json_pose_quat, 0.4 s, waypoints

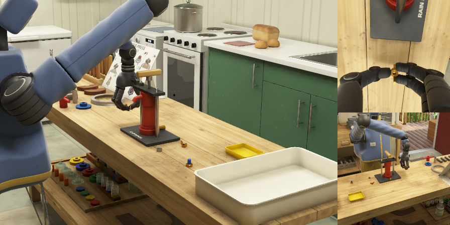R 618 160 69, -1 -1 -100, -100 -6 1, 6, tips 0 -17 158, 15 11 160, -15 13 160. Camera -332 -1966 742, 46 84 -28, 88 -48 0
{"arm": {"position": [0.618, 0.160, 0.069], "rotation": [0.007, 0.727, -0.687, 0.000], "gripper": 0.006, "thumb": [0.000, -0.017, 0.158], "index": [0.015, 0.011, 0.160], "middle": [-0.015, 0.013, 0.160]}}

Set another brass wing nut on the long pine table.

{"arm": {"position": [0.617, 0.164, 0.005], "rotation": [0.003, 0.727, -0.687, -0.001], "gripper": 0.000, "thumb": [0.000, -0.011, 0.155], "index": [0.015, 0.007, 0.157], "middle": [-0.015, 0.007, 0.157]}}
